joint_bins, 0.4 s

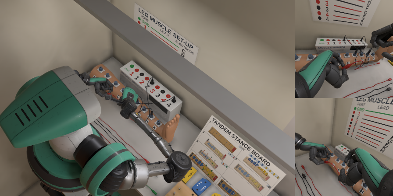R joints 61 27 -87 116 21 -51 83, 381 145 1067, 1 48 -88, 89 40 23, 12, tips 17 28 107, 17 66 108, 6 43 74, -10 41 66, -21 39 60. L joints -16 13 23 116 65 -72 3, 378 243 992, 2 -72 -69, -100 -5 2, 1, tips 18 -35 106, 19 -56 108, 7 -45 62, -10 -43 56, -21 -41 51. Torso joints 417. Base. Camera -256 -584 2420, 44 38 -81, 71 -70 6

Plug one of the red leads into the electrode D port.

127 128 126 125 129 139 124 31 128 128 128 128 128 128 128 128 128 128 128 128 128 128 128 126 131 105 129 163 150 145 0 128 128 128 128 128 128 128 128 128 128 128 128 128 128 128 128 128 128 128
